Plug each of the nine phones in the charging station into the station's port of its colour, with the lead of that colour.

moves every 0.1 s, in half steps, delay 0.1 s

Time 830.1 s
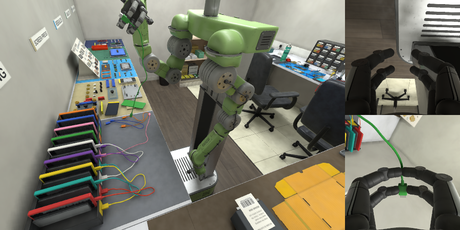C538 R466525398506533406569431481000t519493630i518505630m482514630r482486630e471580462 L562758397525596509465500594030t518523647i518477647m482477647r482523647e580630404

Re448508475
Re446508475
hold
hold
hold
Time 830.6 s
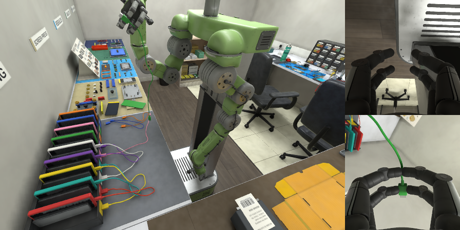C538 R466525397506532406569430481000t519493630i518505630m482514630r482486630e466581459 L562758397525596510465500594030t518523647i518477647m482477647r482523647e580630404

hold
hold
hold
hold
hold
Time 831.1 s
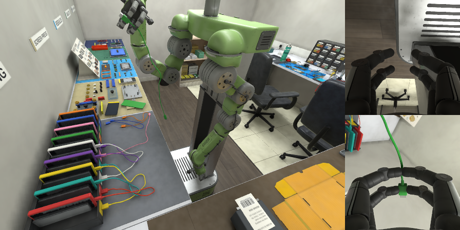C538 R466525398506533406569430481000t519493630i518505630m482514630r482486630e466581459 L562758397525596510465500594030t518523647i518477647m482477647r482523647e580630404

hold
hold
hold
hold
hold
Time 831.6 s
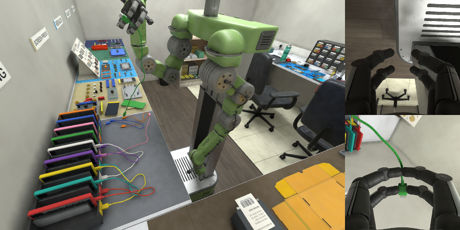C538 R466525398506533406569430481000t519493630i518505630m482514630r482486630e466581459 L562758397525596510465500594030t518523647i518477647m482477647r482523647e580630404

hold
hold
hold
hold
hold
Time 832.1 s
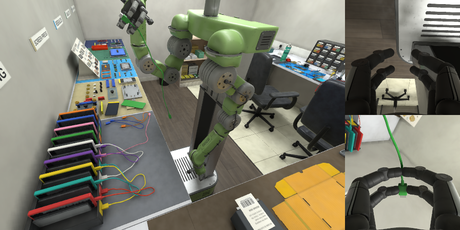C538 R466525398506533406569430481000t519493630i518505630m482514630r482486630e466581459 L562758397525596510465500594030t518523647i518477647m482477647r482523647e580630404

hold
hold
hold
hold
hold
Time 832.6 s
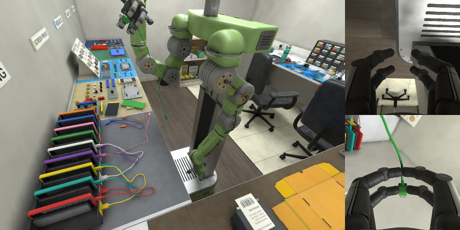C538 R466525398506533406569430481000t519493630i518505630m482514630r482486630e466581459 L562758397525596510465500594030t518523647i518477647m482477647r482523647e580630404

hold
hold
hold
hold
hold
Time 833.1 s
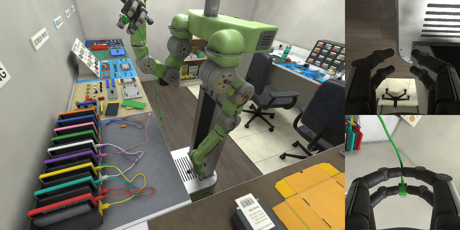C538 R466525398506533406569430481000t519493630i518505630m482514630r482486630e466581459 L562758397525596510465500594030t518523647i518477647m482477647r482523647e580630404

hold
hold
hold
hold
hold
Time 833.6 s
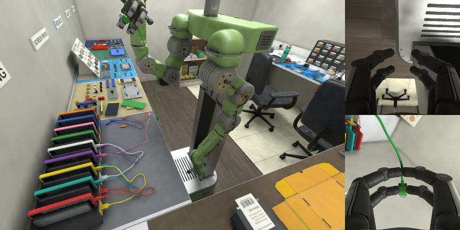C538 R466525398506533406569430481000t519493630i518505630m482514630r482486630e466581459 L562758397525596510465500594030t518523647i518477647m482477647r482523647e580630404

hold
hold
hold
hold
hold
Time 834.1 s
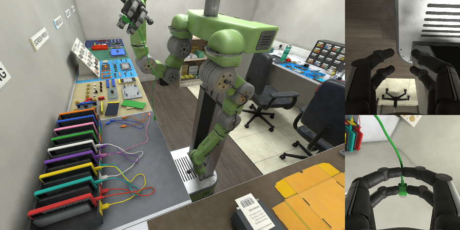C538 R466525398506533406569430481000t519493630i518505630m482514630r482486630e466581459 L562758397525596510465500594030t518523647i518477647m482477647r482523647e580630404

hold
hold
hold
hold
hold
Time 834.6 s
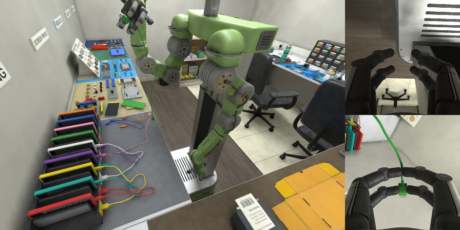C538 R466525398506533406569430481000t519493630i518505630m482514630r482486630e466581459 L562758397525596510465500594030t518523647i518477647m482477647r482523647e580630404

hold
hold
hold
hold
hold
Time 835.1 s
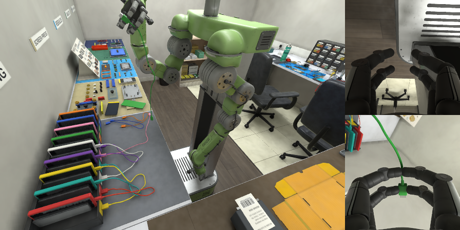C538 R466525398506533406569430481000t519493630i518505630m482514630r482486630e466581459 L562758397525596510465500594030t518523647i518477647m482477647r482523647e580630404

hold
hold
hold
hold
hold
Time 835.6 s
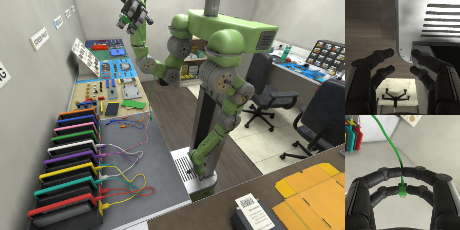C538 R466525398506533406569430481000t519493630i518505630m482514630r482486630e466581459 L562758397525596510465500594030t518523647i518477647m482477647r482523647e580630404

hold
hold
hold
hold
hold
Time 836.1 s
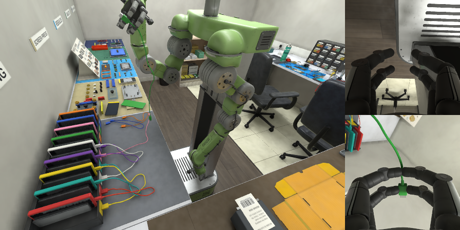C538 R466525398506533406569430481000t519493630i518505630m482514630r482486630e466581459 L562758397525596510465500594030t518523647i518477647m482477647r482523647e580630404

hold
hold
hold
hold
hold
R506508491
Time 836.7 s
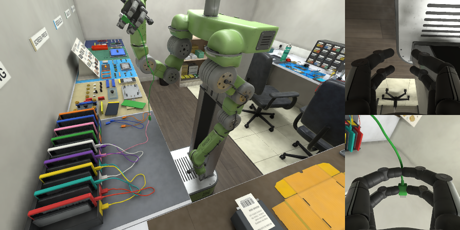C538 R466525398506533406569430481000t519493630i518505630m482514630r482486630e466581459 L562758397525596510465500594030t518523647i518477647m482477647r482523647e580630404

R514518475501502502500
R527530449504506507500
R537538425509512513500
R546542404516518512500
R553544393522524512500
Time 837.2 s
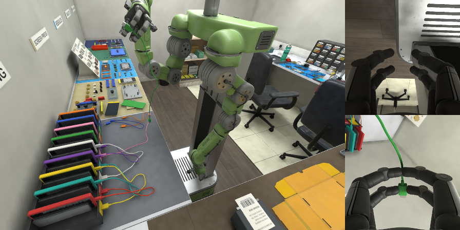C538 R470531387500536407572435475000t519493630i518505630m482514630r482486630e474585449 L562758397525596509465500594030t518523647i518477647m482477647r482523647e580630404

R552542397529526509500
R547542409532528506500e602476443
R535550432530528503500e584482469 Le501502504
R519562457528526503500e561500486
R497580487526522502500e535522509
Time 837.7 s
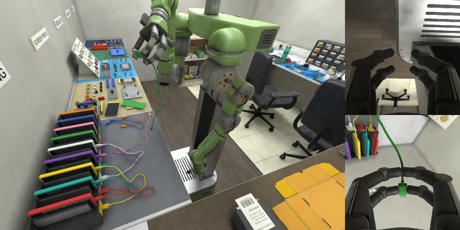C538 R482544362477558422566450444000t519493630i518505630m482514630r482486630e500582431 L562758396525596510465500594030t518523647i518477647m482477647r482523647e580630404

R479594511522516501500e514540526
R465608526521514497500
R457612535520514495500
R449608541520512493500
R445604546521510491500
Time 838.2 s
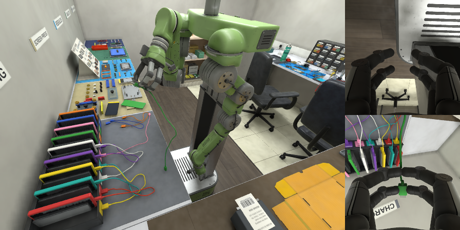C538 R476571365467573440555464425000t519493630i518505630m482514630r482486630e504593438 L562758397525596510465500594030t518523647i518477647m482477647r482523647e580630404

R440600551519510490500
R438598553521510491500
R435596554521508489500e479532536
R438598553521508489500
R438600551523508489500
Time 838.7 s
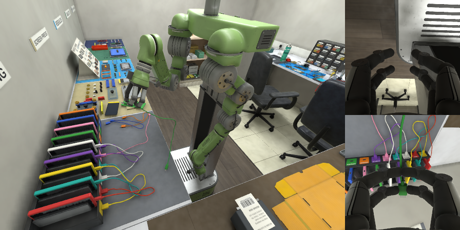C538 R460599378470585458546474415000t519493630i518505630m482514630r482486630e498604450 L562758397525596510465500594030t518523647i518477647m482477647r482523647e581630404

R441600549523508489500
R441602549523506489500e486520523
R441602547523506489500e485520521
R441600549521506489500e484518517
R440598551521504491500e481520512
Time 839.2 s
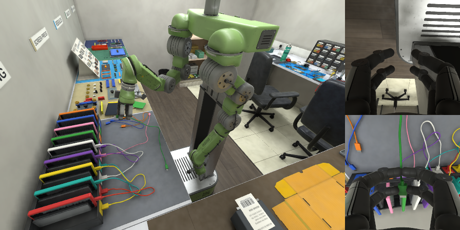C538 R444627392478595479538488408000t519493630i518505630m482514630r482486630e494611457 L562758397525596510465500594030t518523647i518477647m482477647r482523647e580630404

R438596553519504490500
R436594552517504490500
R438588545516502492500
R442580535514502493500
R450560521509502496500
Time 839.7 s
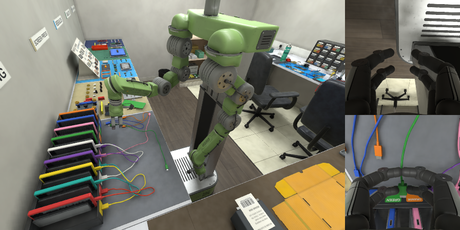C538 R427653406488599497534501406000t519493630i518505630m482514630r482486630e487617459 L562758397525596509465500594030t518523647i518477647m482477647r482523647e581630404

R461540509504500499500
R475520500
R488506497
R497500497
hold
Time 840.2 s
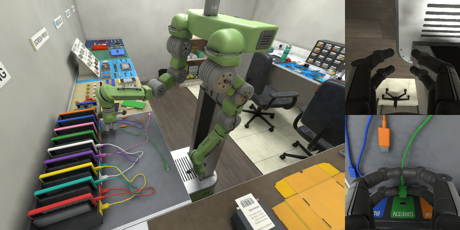C538 R417664409490600501534505406000t519493630i518505630m482514630r482486630e481619457 L562758397525596510465500594030t518523647i518477647m482477647r482523647e581630404

R502498500
hold
hold
hold
hold
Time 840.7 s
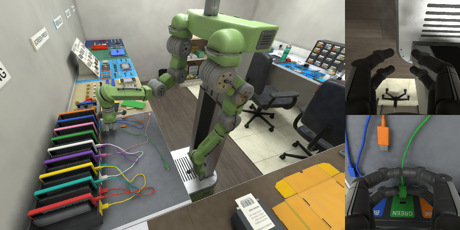C538 R417664409490599501534504406000t519493630i518505630m482514630r482486630e481619457 L562758397525596510465500594030t518523647i518477647m482477647r482523647e581630404

hold
hold
hold
hold
hold
